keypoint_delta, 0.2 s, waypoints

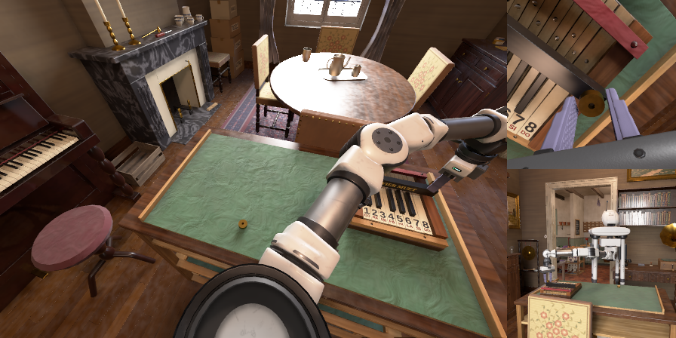R 575 462 357, 0 100 0, 82 0 58, 34. Base. Head -1 47. Camera 572, 0 74 68, 100 0 0

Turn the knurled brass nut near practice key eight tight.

R500500500513500509488500492 E501499
